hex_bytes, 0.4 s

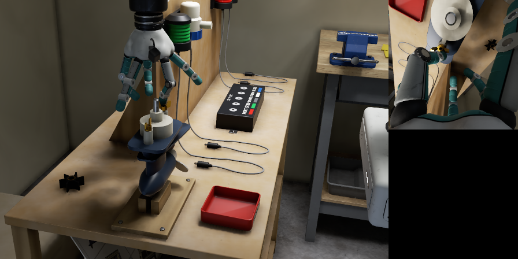R -89 380 1000, 0 100 0, -72 0 69, 51, tips 0 -35 147, 113 -36 129, 19 26 146, -19 27 146, -113 -36 129. Base. Camera 606, 1 42 91, 100 -2 0

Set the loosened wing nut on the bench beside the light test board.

8C97B57F3800800800AED8008117FC800800800800800800800800800800800800800800800
